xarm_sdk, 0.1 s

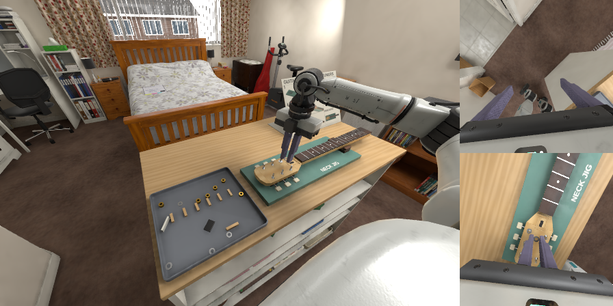R 408 -464 93, 0 0 -100, -99 -13 0, 15. L 439 322 202, -1 0 -100, 74 -68 0, 128. Base. Camera 142 -46 467, 66 -42 -62, -54 -84 0
right.set_servo_cartesian([408.4, -463.5, 93.1, -179.8, 0.0, -82.7])
right.set_gripper_position(102)
left.set_servo_cartesian([439.4, 321.8, 201.5, -179.8, 0.2, 47.5])
left.set_gripper_position(850)
base.move(0.0, 0.0, 0.0)

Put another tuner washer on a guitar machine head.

right.set_servo_cartesian([406.2, -463.3, 93.0, -179.8, 0.0, -82.7])
right.set_gripper_position(83)
left.set_servo_cartesian([439.5, 321.8, 201.6, -179.8, 0.2, 47.5])
